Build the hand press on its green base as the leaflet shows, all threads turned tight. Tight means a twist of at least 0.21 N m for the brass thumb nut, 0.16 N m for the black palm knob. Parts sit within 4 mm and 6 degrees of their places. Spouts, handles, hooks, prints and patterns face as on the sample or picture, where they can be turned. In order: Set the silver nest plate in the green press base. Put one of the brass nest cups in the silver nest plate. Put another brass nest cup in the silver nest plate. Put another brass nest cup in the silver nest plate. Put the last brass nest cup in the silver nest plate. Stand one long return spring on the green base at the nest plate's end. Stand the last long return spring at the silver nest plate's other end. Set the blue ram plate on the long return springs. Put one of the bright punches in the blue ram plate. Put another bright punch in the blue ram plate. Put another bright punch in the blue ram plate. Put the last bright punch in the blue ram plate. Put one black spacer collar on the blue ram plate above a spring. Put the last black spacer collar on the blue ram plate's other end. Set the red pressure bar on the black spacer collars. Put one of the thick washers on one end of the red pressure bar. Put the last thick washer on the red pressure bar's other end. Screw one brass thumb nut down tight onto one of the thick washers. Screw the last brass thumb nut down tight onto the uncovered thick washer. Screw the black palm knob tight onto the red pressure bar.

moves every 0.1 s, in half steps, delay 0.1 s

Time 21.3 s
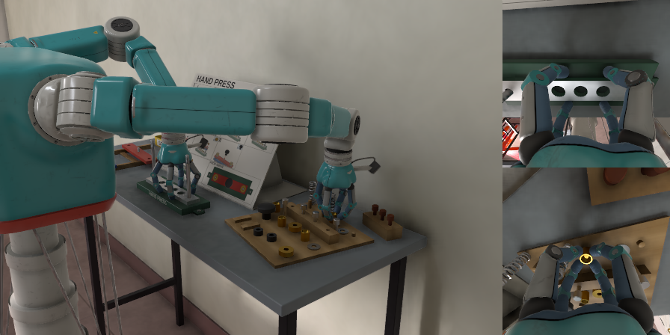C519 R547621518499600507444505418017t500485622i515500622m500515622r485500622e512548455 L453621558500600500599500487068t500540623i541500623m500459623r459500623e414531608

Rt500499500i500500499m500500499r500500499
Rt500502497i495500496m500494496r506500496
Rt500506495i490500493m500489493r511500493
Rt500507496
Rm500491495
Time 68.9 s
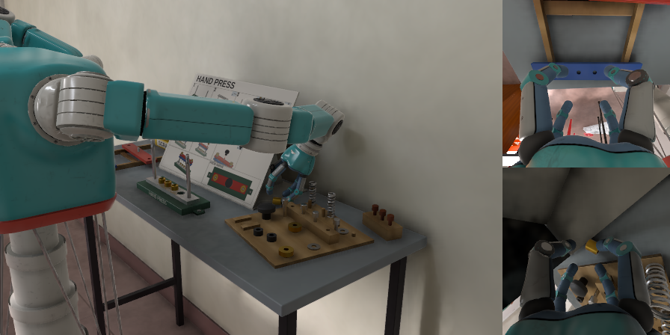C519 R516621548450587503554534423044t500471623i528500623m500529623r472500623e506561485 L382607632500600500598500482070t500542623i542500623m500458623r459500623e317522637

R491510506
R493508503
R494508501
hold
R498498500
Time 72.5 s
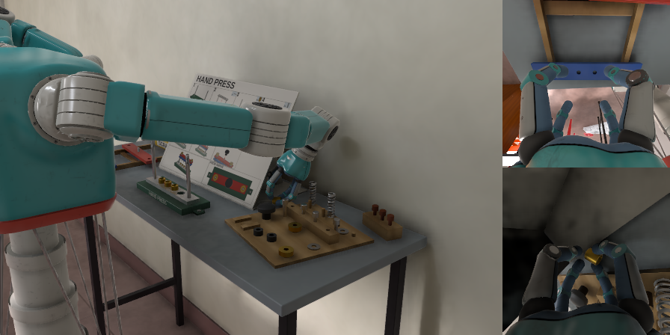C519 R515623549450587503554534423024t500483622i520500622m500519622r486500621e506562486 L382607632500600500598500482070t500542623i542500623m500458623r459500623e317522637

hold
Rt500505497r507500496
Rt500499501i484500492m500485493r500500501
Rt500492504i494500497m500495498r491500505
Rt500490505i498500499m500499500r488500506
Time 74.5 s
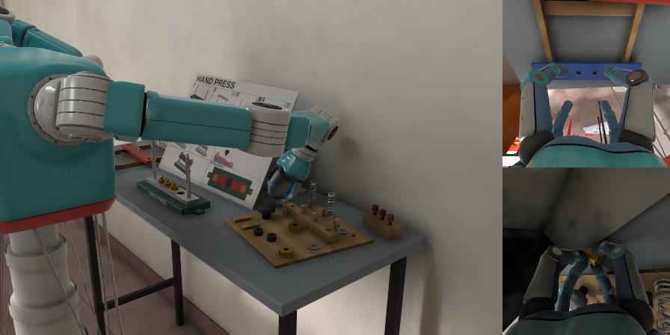C519 R515623549450587503554534423014t500491617i519500622m500518621r495500616e506562486 L382607632500600500598500482070t500542623i542500623m500458623r459500623e317522637

Rt500490505i498500500m500499500r488500506
Rt500494503i494500498m500495498r492500504
Rt500504498i485500493m500486493r505500497
Rt500511494i479500488m500480489r514500491
Ri480500489r513500492
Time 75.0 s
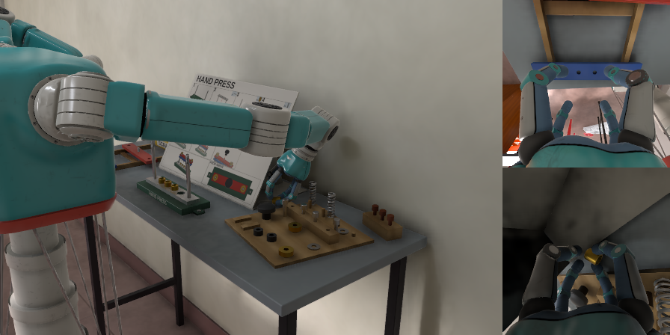C519 R515623549450587503554534423020t500486620i519500622m500519622r489500619e506562486 L382607632500600500598500482070t500542623i542500623m500458623r459500623e317522637

Rt500505497r507500495
Rt500501499r504500498
Rt500495503i490500495m500491496r495500503
Rt500489505i498500499m500499500r488500506
hold
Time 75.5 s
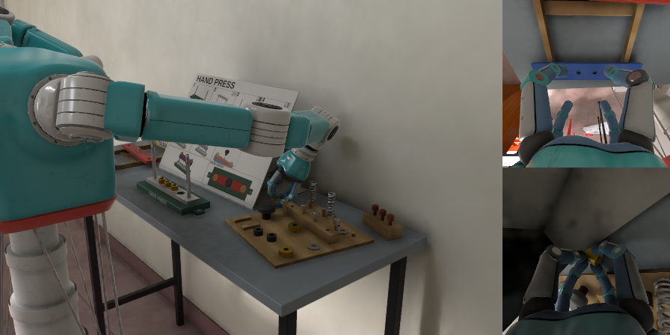C519 R515623549450587503554534423016t500488618i520500622m500518621r493500617e506562486 L382607632500600500598500482070t500542623i542500623m500458623r459500623e317522637

Rt500499500i489500495m500490496r499500500
Rt500510495i480500490m500481490r512500493
Rt500511494i479500489m500480489r515500491
Rt500507497r510500495
Ri481500490r504500498
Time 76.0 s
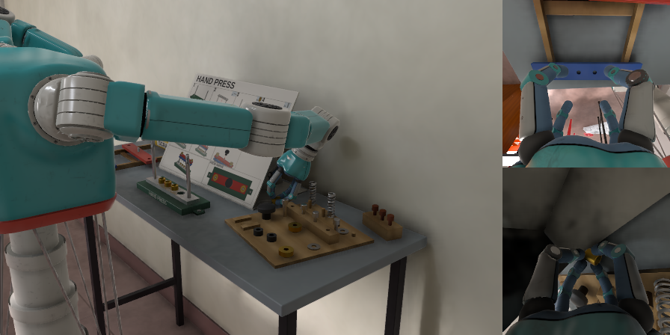C519 R515623549450587503554534423014t500491617i519500622m500518621r495500615e506562486 L382607632500600500598500482070t500542623i542500623m500458623r459500623e317522637

Rt500498501i485500493m500486493r500500501
Rt500492504i495500498m500496499r491500505
Rt500490504i498500499m500499500r488500506
Rt500498501i490500496m500490496r497500502
Rt500507496i481500490m500481490r510500494
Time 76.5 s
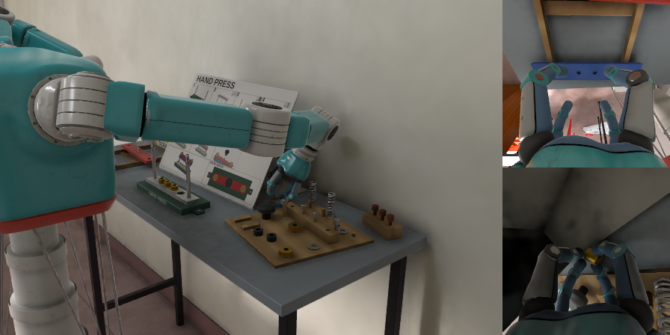C519 R515623549450587503554534423023t500483621i520500622m500519622r487500620e506562486 L382607632500600500598500482070t500542623i542500623m500458623r459500623e317522637

Rt500510495i480500489m500480489r514500492
Ri480500490r510500494
Rt500502499m500482490r505500497
Rt500498502i485500493m500487494r500500501
Rt500492504i494500498m500497499r491500505
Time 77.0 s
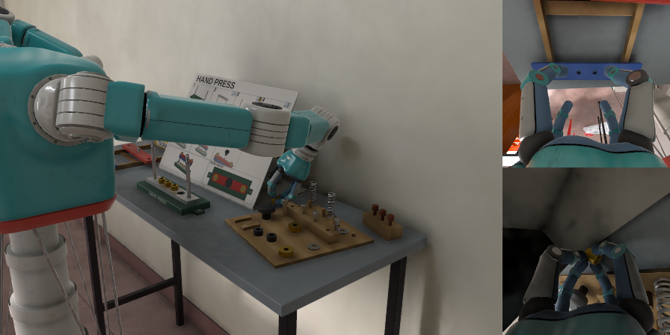C519 R515623549450587503554534423014t500490617i520500622m500517621r495500616e506562486 L382607632500600500598500482070t500542623i542500623m500458623r459500623e317522637

Rt500490505i498500500m500500501r488500506
R500494498t500497501i490500496m500491496r496500501
R503488495t500507496i482500490m500482490r509500494
R507482495t500511495i479500489m500480489r514500492
R509480492t500507496i480500489r510500494
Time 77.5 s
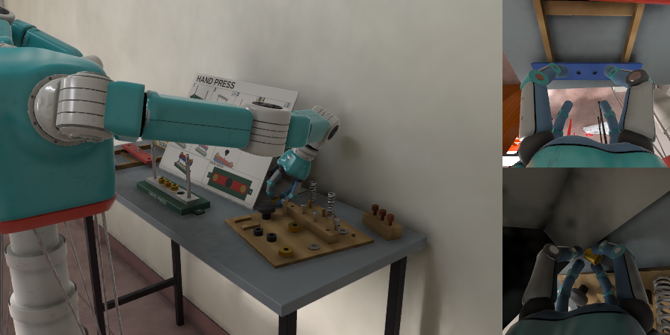C519 R516622549450587504554534423015t500490618i519500622m500518621r494500616e506561485 L382607632500600500598500482070t500542623i542500623m500458623r459500623e317522637

R510476490t500503499i481500490r504500498
R514470487t500496502i488500495m500489496r497500503
R515466485t500490505i498500500m500499500r487500507
R517466481t500490504m500499500
R518464474t500498501i491500496m500492496r497500501
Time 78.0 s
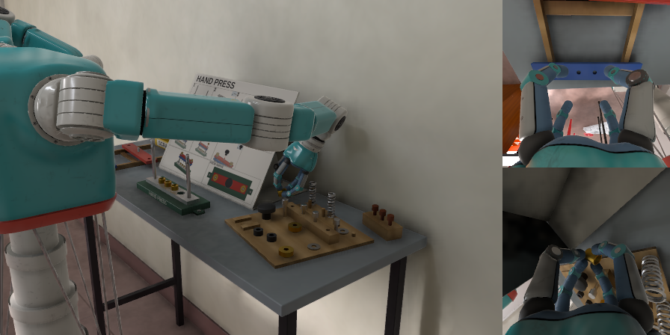C519 R520615546450587504554534423021t500485621i520500623m500519622r489500619e508557483 L382607632500600500598500482070t500542623i542500623m500458623r459500623e317522637

R517464470t500508496i482500491m500483491r511500494
R516462466t500511494i479500488m500480489r515500491
R516462464i480500489r511500493
R514466467t500503498r505500497
R511474473t500496502i488500494m500489495r496500502
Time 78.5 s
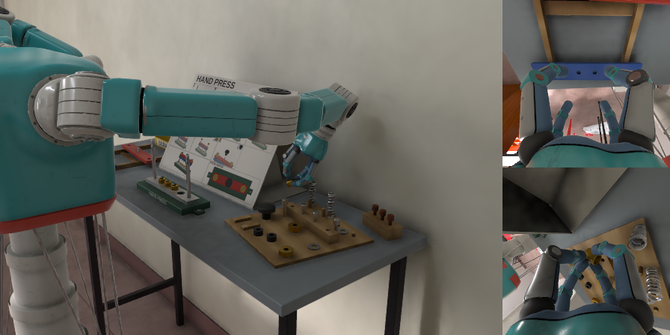C519 R525605536450587504554534423013t500491617i519500622m500518621r496500615e510553475 L382607632500600500598500482070t500542623i542500623m500458623r459500623e317522637

R507482482t500490505i498500499m500499500r487500507
hold
Rt500498501i491500496m500492497r497500502
Rt500508496i482500491m500483491r510500494
Rt500511494i479500489m500480489r515500491
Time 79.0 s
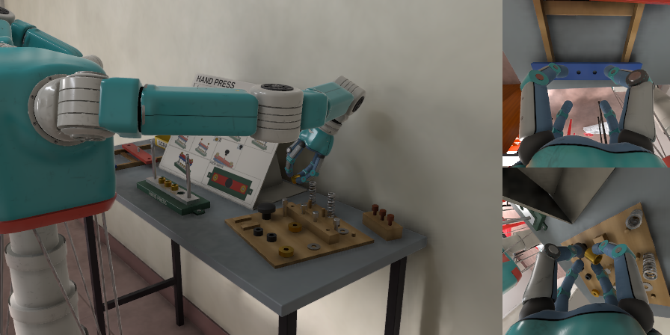C519 R526603534450587504554534423020t500485620i520500622m500518622r489500619e511552473 L382607632500600500598500482070t500542623i542500623m500458623r459500623e317522637

Rt500508496m500481490
Rt500503499r505500498
Rt500496502i488500494m500490495r496500503
Rt500490505i498500499m500499500r487500507
Rm500500501r487500506
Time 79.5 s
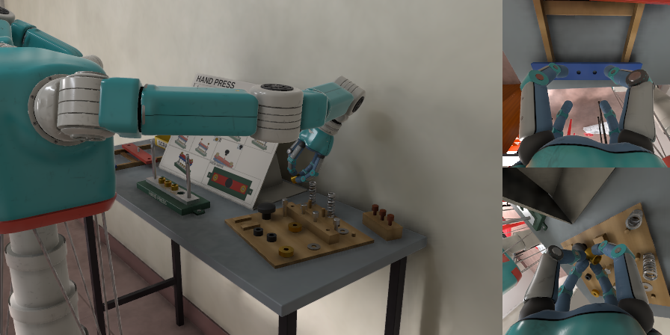C519 R526603534450587503554534423016t500489618i520500622m500518621r495500616e511552473 L382607632500600500598500482070t500542623i542500623m500458623r459500623e317522637

Rt500498501i490500496m500492497r496500501
Rt500508496i482500491m500483491r510500494
Rt500511494i479500489m500480489r515500491
Ri480500490r511500494
Rt500503498i481500490r505500497
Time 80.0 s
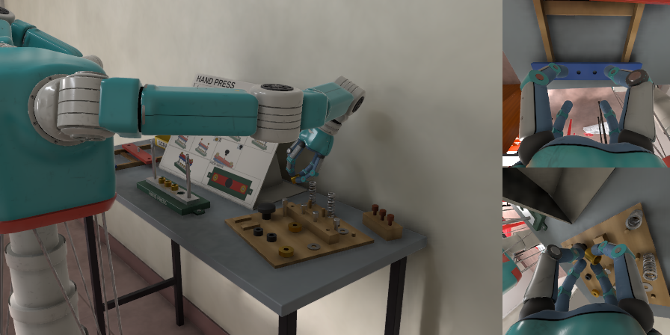C519 R526603534450587503554534423014t500490617i519500621m500518621r496500615e511552473 L382607632500600500598500482070t500542623i542500623m500458623r459500623e317522637

Rt500496502i488500495m500489495r495500503
Rt500490505i498500500m500499500r486500507
Ri499500500
Rt500498501i491500496m500492496r497500502
Rt500508496i482500491m500482491r510500494
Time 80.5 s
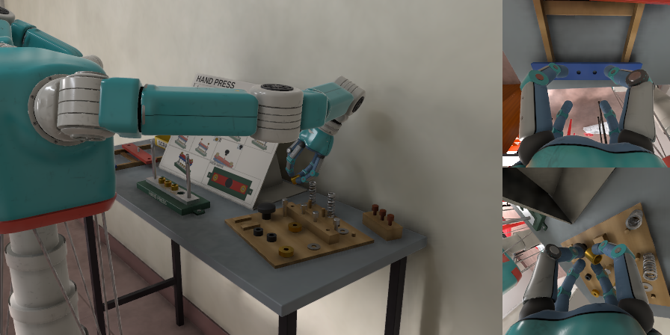C519 R526603534450587503554534423024t500482621i520500622m500520622r485500620e511552473 L382607632500600500598500482070t500542623i542500623m500458623r459500623e317522637

Rt500511494i479500489m500480489r515500491
Rt500508496m500481490r511500494
Rt500503499r505500498
Rt500496502i488500494m500489495r495500503
Rt500490505i498500500m500499500r486500507
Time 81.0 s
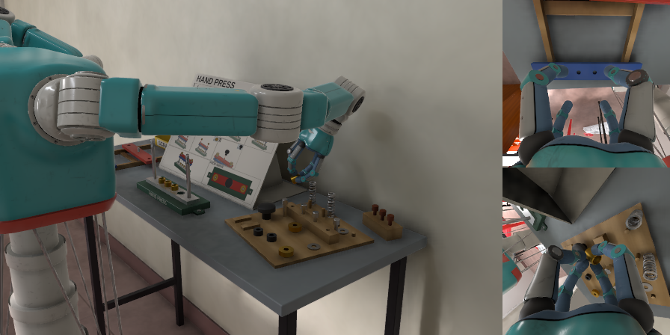C519 R526603534450587503554534423014t500490618i519500622m500518621r496500615e511552473 L382607632500600500598500482070t500542623i542500623m500458623r459500623e317522637

hold
Rt500498501i491500496m500492497r497500502
Rt500508495i482500490m500483491r511500494
Rt500511494i479500488m500480489r515500491
Ri480500490r511500493
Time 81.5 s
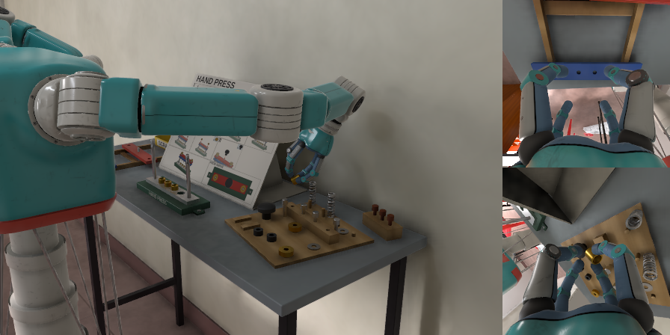C519 R526603534450587503554534423018t500487619i519500622m500518622r492500618e511552473 L382607632500600500598500482070t500542623i542500623m500458623r459500623e317522637

Rt500503499i481500490r505500497
Rt500496502i488500495m500489495r495500503
Rt500490505i499500500m500499500r486500507
hold
Rt500498501i491500496m500491497r497500502
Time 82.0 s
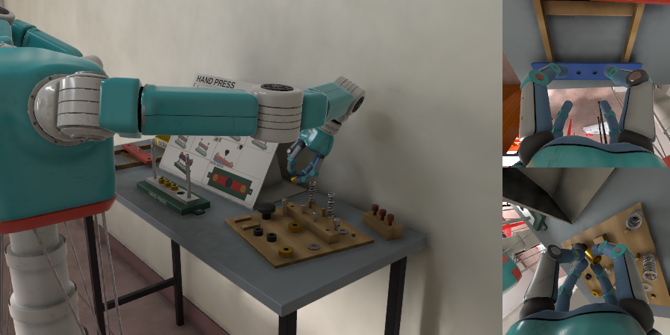C519 R526603534450587503554534423023t500483621i520500623m500520622r487500620e511552473 L382607632500600500598500482070t500542623i542500623m500458623r459500623e317522637

Rt500508496i482500491m500482491r510500494
Rt500511494i479500489m500480489r515500491
Rt500508496r511500494
Rt500503499m500482490r505500498
Rt500496502i488500494m500489495r495500503
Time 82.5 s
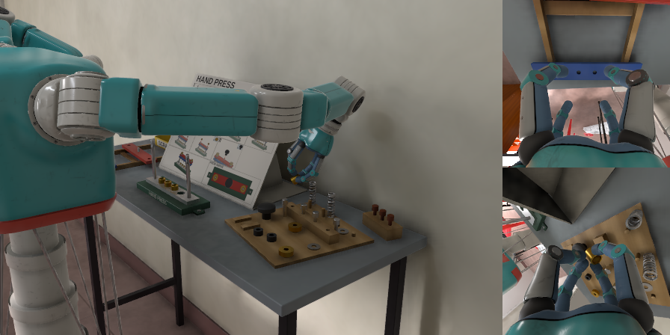C519 R526603534450587503554534423013t500491617i519500622m500517621r496500615e511552473 L382607632500600500598500482070t500542623i542500623m500458623r459500623e317522637

Rt500490505i498500500m500499500r486500507
Ri498500499
Rt500498501i490500496m500492497r497500502
Rt500508496i482500491m500483491r510500494
Rt500511494i479500489m500480489r515500491
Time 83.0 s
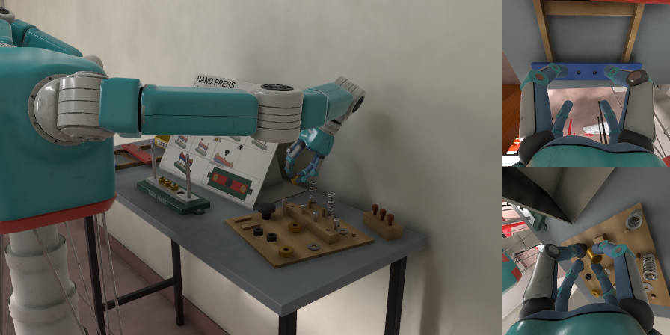C519 R526603534450587503554534423022t500483621i520500622m500519622r486500620e511552473 L382607632500600500598500482070t500542623i542500623m500458623r459500623e317522637

Rr511500493
Rt500503498r505500498
Rt500496502i488500495m500489495r495500504
Rt500490505i498500499m500499500r486500507
hold
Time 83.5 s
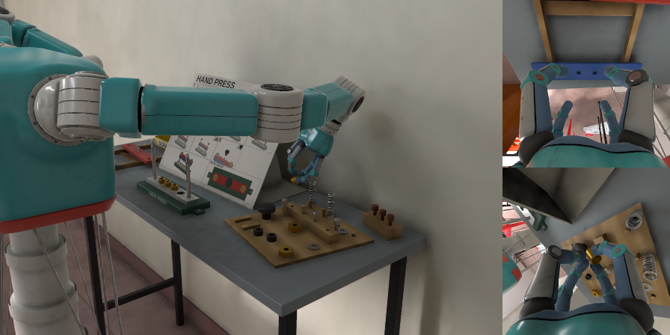C519 R526603534450587503554534423016t500489618i519500622m500518622r495500616e511552473 L382607632500600500598500482070t500542623i542500623m500458623r459500623e317522637

Rt500498501i491500496m500492496r497500501
Rt500508496i482500491m500482491r510500494
Rt500511494i479500489m500480489r515500491
Ri480500490r511500494
Rt500503498i481500490r505500498
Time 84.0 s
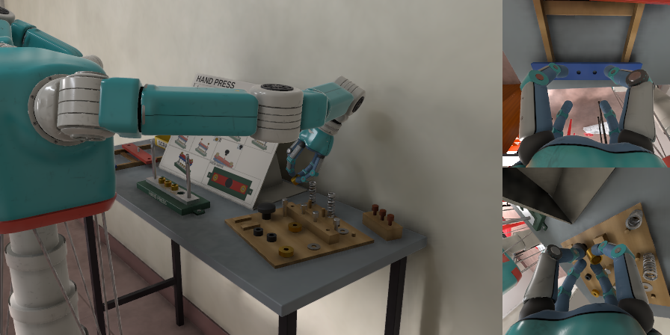C519 R526603534450587503554534423014t500491617i519500622m500518622r496500614e511552473 L382607632500600500598500482070t500542623i542500623m500458623r459500623e317522637

Rt500496502i488500495m500489495r495500504
Rt500490505i498500500m500499500r486500507
R499490496500500498500i499500500
R498484488499500494500t500499500i489500495m500490495r498500500
R494486471499500484500t500509495i481500490m500481490r512500493
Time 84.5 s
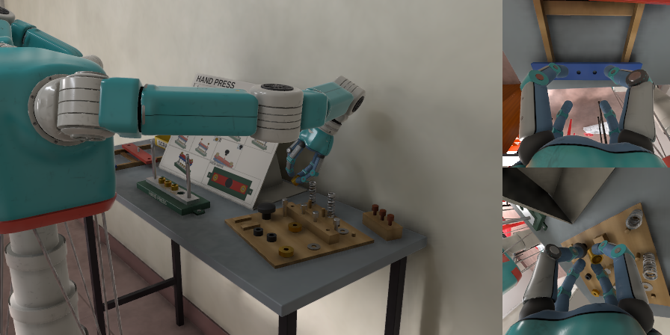C519 R526602534451587503554533423024t500482621i520500623m500520623r486500620e511550471 L382607632500600500598500482070t500542623i542500623m500458623r459500623e317522637

R490498447497500472500t500511495i479500489m500480489r515500492
R488516425495500460500t500507497r510500495
R485530411495500450500t500502499i481500490r504500498
R482538406494500446500t500495503i490500496m500490496r493500504
R482540404494500446500t500490505i499500500m500499500r486500507
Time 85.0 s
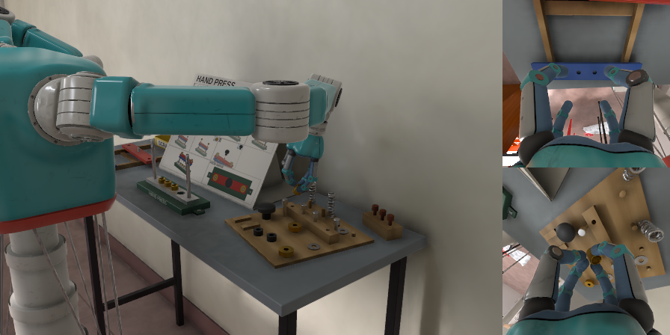C519 R523608513490599498562505422015t500490618i519500622m500519622r496500615e510544444 L382607632500600500598500482070t500542623i542500623m500458623r459500623e317522637

R482540414495500454500
R485540430497500462500t500500499i489500495m500489495r499500500
R491534453497500472500t500509495i481500490m500481490r512500493
R496526476499498486500t500511494i479500489m500480489r515500491
R498518490499498494500t500507496i480500489r510500494
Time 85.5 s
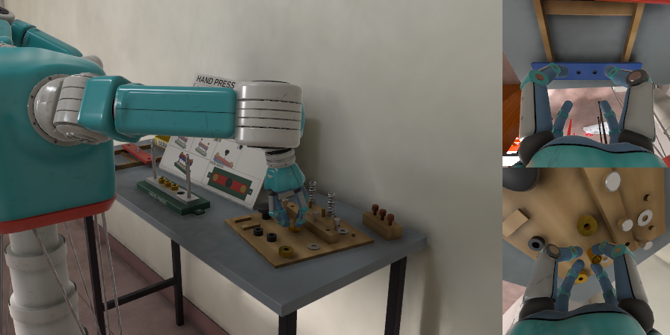C519 R521618497521598496561484422017t500488618i519500622m500518622r492500617e506544430 L382607632500600500598500482070t500542623i542500623m500458623r459500623e317522637

R497514496t500502499i481500490r504500498
R498510498t500495503i490500496m500490496r494500504
R500508498t500489505i499500500m500499500r486500507
R500506500t500491504
Rt500500499i489500495m500490495r499500500e503494504
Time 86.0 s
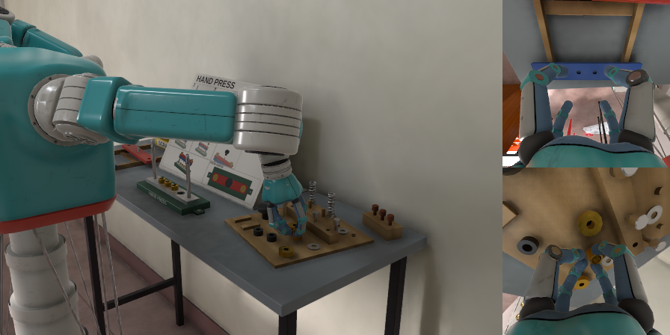C519 R521622496522597495561483423022t500484621i520500623m500520622r489500619e506545430 L382607632500600500598500482070t500542623i542500623m500458623r459500623e317522637

Rt500510495i480500490m500481490r512500493 Le500500500
Rt500511495i480500489m500480489r515500492
R500498498t500505497i483500491m500484491r508500495
Rt500493503i494500497m500494497r493500503
Rt500485506i505500501m500505501r480500508
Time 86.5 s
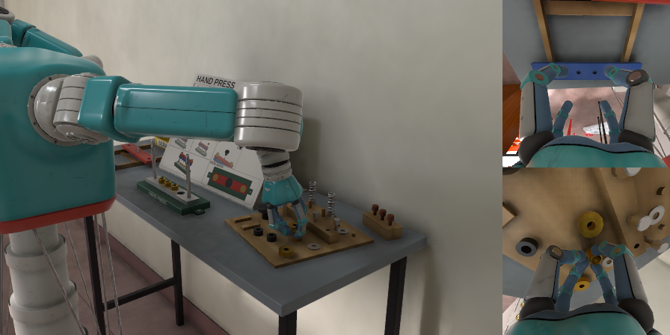C519 R521622496522597495561483423016t500489618i519500622m500519621r495500615e506544431 L382607632500600500598500482070t500542623i542500623m500458623r459500623e317522637

Rt500484506i508500502m500509502r478500508
Rt500489503i509500501m500509502
Rm500507501
Ri503500500m500502500
hold
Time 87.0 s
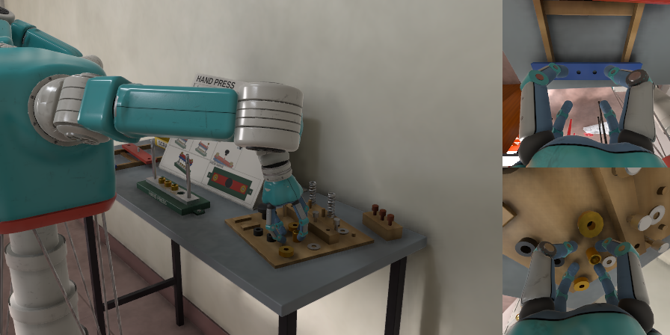C519 R521622496522597495561482423041t500473623i527500623m500528623r473500623e506544431 L382607632500600500598500482070t500542623i542500623m500458623r459500623e317522637

Ri499500500
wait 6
R498490500
R498480500
R500464500500502502500
R502454500501504506500t500504500i496500500m500496500r504500500
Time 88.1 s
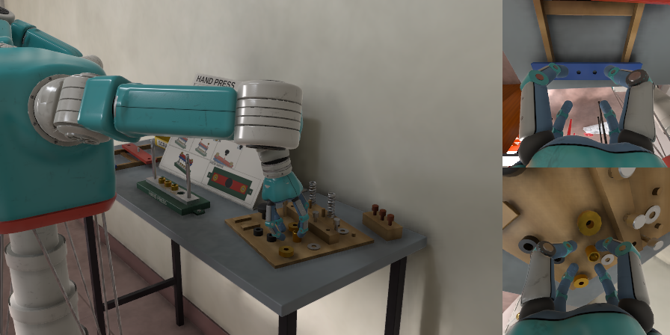C519 R521617496521598495560483422041t500473623i527500623m500528623r473500623e506542430 L382607632500600500598500482070t500542623i542500623m500458623r459500623e317522637

R506454499505508517500t500505500i495500500m500495500r505500500
R510462498509512525500t500505500i495500500m500495500r505500500
R508484500506508519500t500502499i497500499m500497499r503500499
R502504500502504510500t500506498i490500497m500491497r509500497
R500506500t500502499i497500499m500497499r503500499
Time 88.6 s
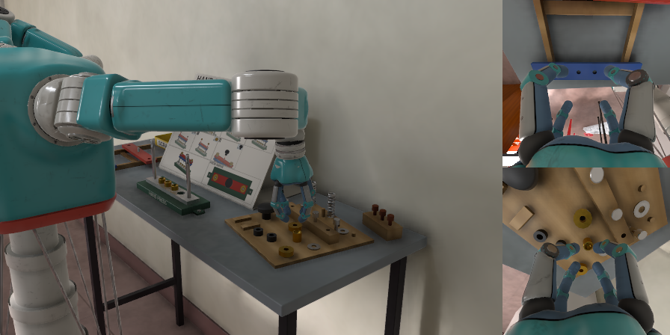C519 R522612496506600499557495418029t500479622i521500622m500521622r480500622e505539428 L382607632500600500598500482070t500542623i542500623m500458623r459500623e317522637

Rt500504499i494500498m500494498r507500498
Rt500497502i504500502m500503502r496500502
hold
Rt500497501
hold
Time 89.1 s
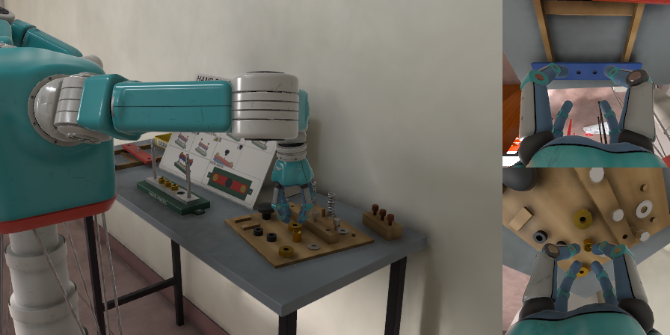C519 R522612496506600499556495418029t500479623i521500623m500521623r479500623e505539428 L382607632500600500598500482070t500542623i542500623m500458623r459500623e317522637

hold
R500506498
R504512497
R506520497
R506526497
R504524497
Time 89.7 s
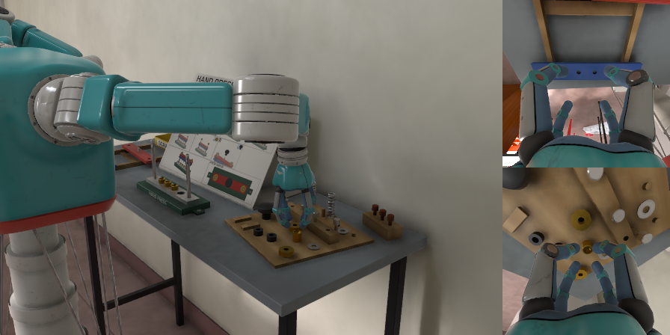C519 R523617496506600499556495418029t500478623i521500624m500521623r479500623e505542429 L382607632500600500598500482070t500542623i542500623m500458623r459500623e317522637

R502520498
R500516498
R500512498
hold
hold
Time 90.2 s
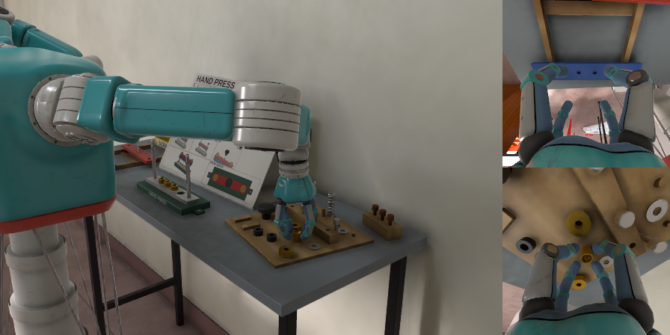C519 R524622495506600499556495418029t500478623i521500624m500521623r479500623e506544429 L382607632500600500598500482070t500542623i542500623m500458623r459500623e317522637

R498498500t500504500i495500500m500495500r505500500
Rt500512500i488500500m500488500r512500500
Rt500503499i494500498m500495498r506500498
Rt500502500i496500499m500497499r504500499
Rt500502499i496500498m500496498r503500498
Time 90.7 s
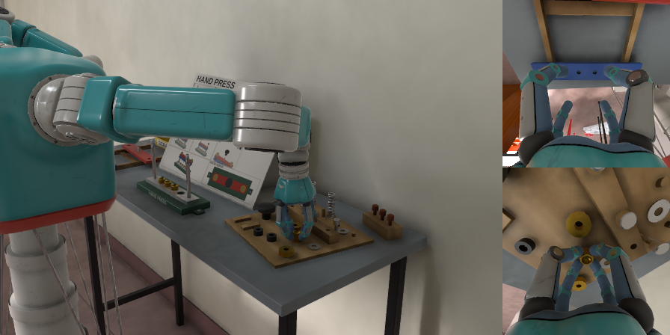C519 R524622495506600499556495418018t500484623i515500623m500515623r485500623e506544429 L382607632500600500598500482070t500542623i542500623m500458623r459500623e317522637

Rt500507498i491500497m500491497r509500497
Rt500510496i486500494m500486494r514500494
Rt500510496i485500493m500485493r515500493
hold
hold
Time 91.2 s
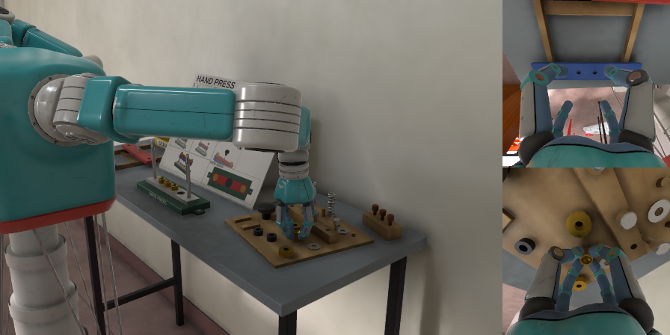C519 R524622495506600499556495418014t500486623i514500623m500514623r486500623e506544429 L382607632500600500598500482070t500542623i542500623m500458623r459500623e317522637

hold
R500486500t500509495
R498474500
R489462506500502500500
R478452514500506500500
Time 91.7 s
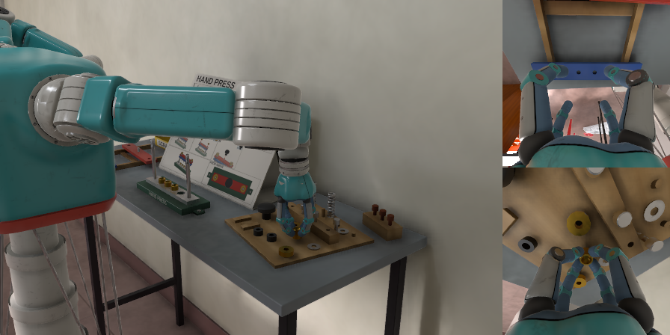C519 R523618496506600498556495417014t500486623i514500623m500514623r486500623e506542429 L382607632500600500598500482070t500542623i542500623m500458623r459500623e317522637

R461448532500512500500
R442450548500518500500
R429454556500522500500
R426458559500522500500
R426460561500522502500
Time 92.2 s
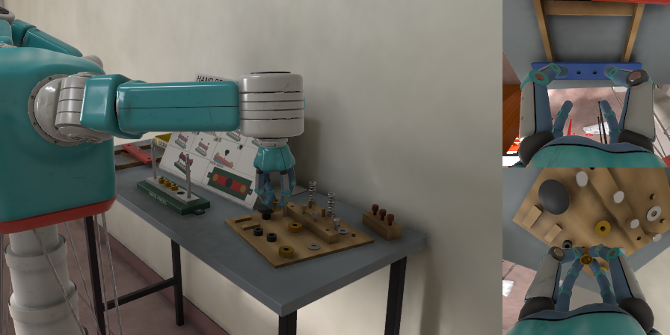C519 R507604509506600498541495409014t500486623i514500623m500514623r486500623e509540439 L382607632500600500598500482070t500542623i542500623m500458623r459500623e317522637

R426458561500524502500
R426458561500524500500
R426460561500522500500e506484584
R426460561500522500500
R426460559500524500500
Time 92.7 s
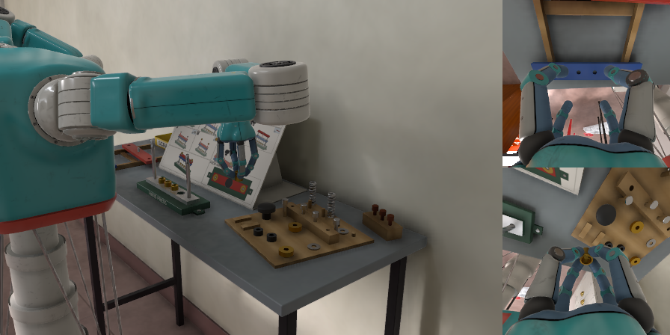C519 R487594527505600496521495402014t500486623i514500623m500514623r486500623e512537461 L382607632500600500598500482070t500542623i542500623m500458623r459500623e316522637

R426458559502524502500
R426460559500522502500
R426460561500522500500
R426462561500522500500
R426478559500522500500
